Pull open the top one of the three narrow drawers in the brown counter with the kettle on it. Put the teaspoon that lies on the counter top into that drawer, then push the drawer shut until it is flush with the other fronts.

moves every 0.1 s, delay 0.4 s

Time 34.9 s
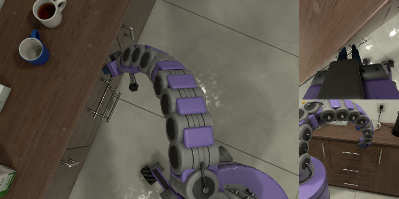C584 R460864315447585499572546553019e516763288

R526481489
R528482486499500500537
R530481488
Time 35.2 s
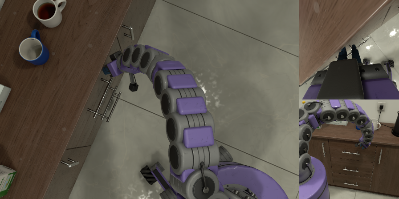C584 R460864315447585499572546553019e517763288

R530481487499499500537
R529481486
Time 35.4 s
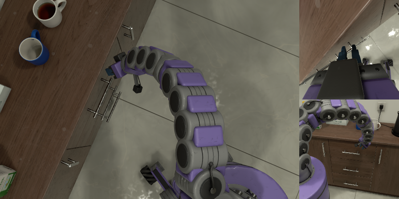C584 R465861313447585499572545553023e522759288

R528481488499500500533
R526484488
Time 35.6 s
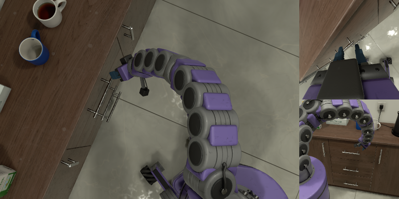C584 R471857310447585500572545553041e530755289

R522485489499499500521
R517489491
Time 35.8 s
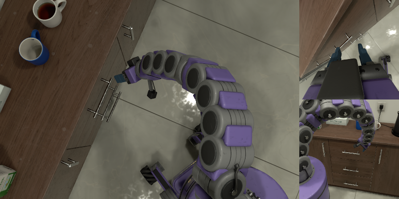C584 R477853308447585500572545553059e537751289

R512492494
R506496496499500499500
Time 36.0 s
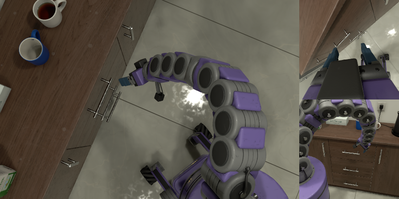C584 R483849305447585500572545553077e544747289

hold
hold
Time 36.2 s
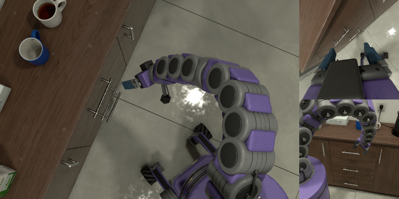C584 R487846303446584499571546553094e549743288

hold
hold
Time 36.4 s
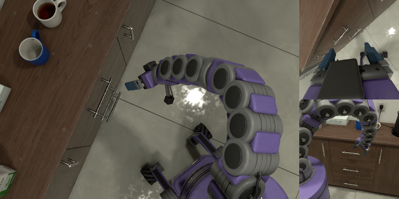C584 R490845302447585499571546553094e552742287

hold
hold
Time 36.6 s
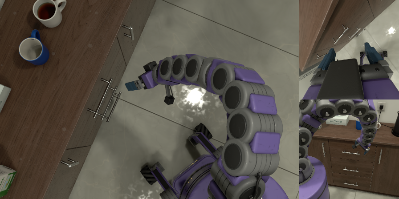C584 R490845302447585499572545553094e552741287

R499498498
hold
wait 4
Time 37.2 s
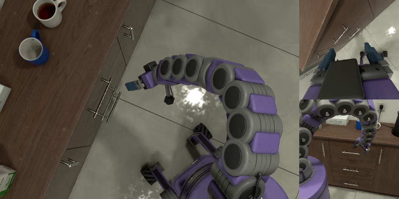C584 R490845302447585499572546553094e552741287

hold
hold
